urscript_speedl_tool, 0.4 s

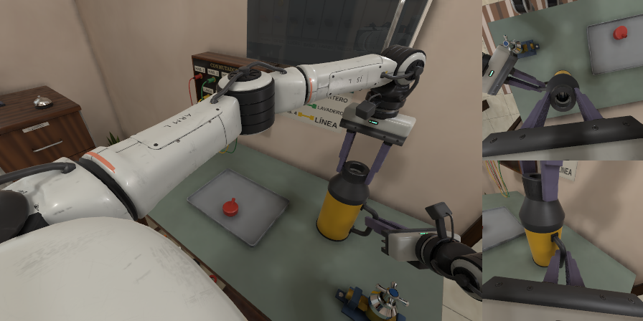R 356 486 368, -5 58 82, 100 1 6, 14. L 290 363 428, 0 100 0, -75 0 66, 60. Base. Head 48 37. Camera 599, 0 60 80, 100 0 0

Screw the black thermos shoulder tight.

speedl(in_tool([0.000, 0.000, 0.000, 0.00, 0.00, 0.00]), a=5) # right
rq_move(255) # right
speedl(in_tool([0.000, 0.000, 0.000, 0.00, 0.00, 0.00]), a=5) # left
rq_move(112) # left
set_base([0.000, 0.000, 0.000])
set_head([0.00, 0.00])
